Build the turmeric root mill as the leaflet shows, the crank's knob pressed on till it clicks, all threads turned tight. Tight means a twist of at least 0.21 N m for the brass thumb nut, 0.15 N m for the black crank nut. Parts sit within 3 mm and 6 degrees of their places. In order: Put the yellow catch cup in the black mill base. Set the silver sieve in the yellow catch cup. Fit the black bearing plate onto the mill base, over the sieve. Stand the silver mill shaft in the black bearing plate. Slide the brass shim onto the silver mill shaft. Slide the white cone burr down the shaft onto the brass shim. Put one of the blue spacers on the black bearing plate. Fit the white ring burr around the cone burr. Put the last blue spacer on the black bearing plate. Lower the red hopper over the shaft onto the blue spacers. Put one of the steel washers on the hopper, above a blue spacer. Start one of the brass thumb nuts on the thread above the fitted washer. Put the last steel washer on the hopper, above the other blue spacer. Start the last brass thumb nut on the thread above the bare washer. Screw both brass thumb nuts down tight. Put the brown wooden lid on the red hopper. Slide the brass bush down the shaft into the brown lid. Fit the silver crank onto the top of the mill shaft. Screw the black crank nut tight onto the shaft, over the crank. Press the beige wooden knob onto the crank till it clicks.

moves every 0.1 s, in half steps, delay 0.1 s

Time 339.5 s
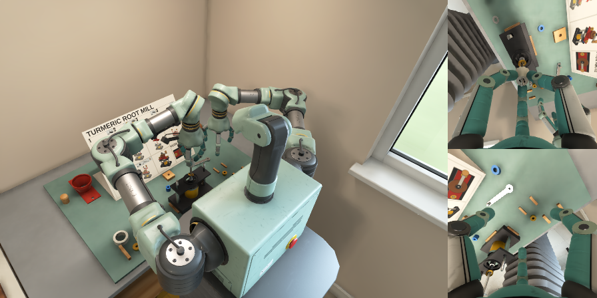C542 R512707491500600500587500450102t500441647i551530647m449530646e582651492 L487690448499600500421499561019t500517646i515492647m485492646e438645400

L499516496
L499516496
L501516496
L499516496
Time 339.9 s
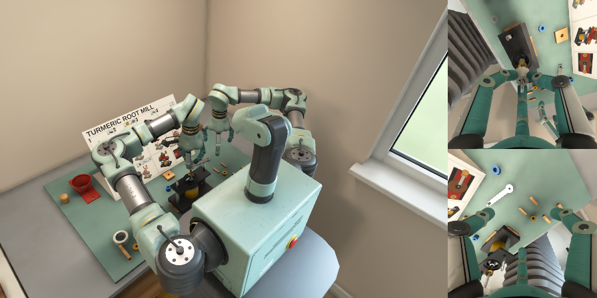C542 R512707491500600500587500450102t500441647i551530647m449530646e582651492 L487694448499600500421499561019t500517646i515492647m485492646e437647400

L499516498
L499516498i488507494m510507494
L501518498
L501518496
